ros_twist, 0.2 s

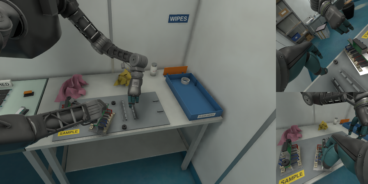R 258 -143 954, -44 21 -87, 43 90 0, 0, tips 21 44 81, 18 48 125, 6 44 74, -10 40 66. L 449 -62 967, -3 -2 -100, 4 100 -2, 25, tips 15 -19 124, 15 -75 125, 6 -43 74, -10 -40 66. Base. Camera 484 -706 1568, 0 78 -63, 100 5 5

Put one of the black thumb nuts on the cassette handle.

right_twist: {linear: {x: 0.000, y: 0.000, z: 0.000}, angular: {x: 0.00, y: 0.00, z: 0.00}}
right_gripper: {position: 0.000}
right_thumb: {thumb_x: 0.000, thumb_y: 0.000, thumb_z: 0.000}
right_index: {index_x: 0.000, index_y: 0.000, index_z: 0.000}
right_middle: {middle_x: 0.000, middle_y: 0.000, middle_z: 0.000}
right_ring: {ring_x: 0.000, ring_y: 0.000, ring_z: 0.000}
left_twist: {linear: {x: -0.068, y: -0.092, z: -0.187}, angular: {x: 0.04, y: -0.05, z: -0.50}}
left_gripper: {position: 0.025}
left_thumb: {thumb_x: 0.000, thumb_y: 0.000, thumb_z: 0.000}
left_index: {index_x: 0.000, index_y: 0.000, index_z: 0.000}
left_middle: {middle_x: 0.000, middle_y: 0.000, middle_z: 0.000}
left_ring: {ring_x: 0.000, ring_y: 0.000, ring_z: 0.000}
cmd_vel: {linear: {x: 0.000, y: 0.000}, angular: {z: 0.00}}
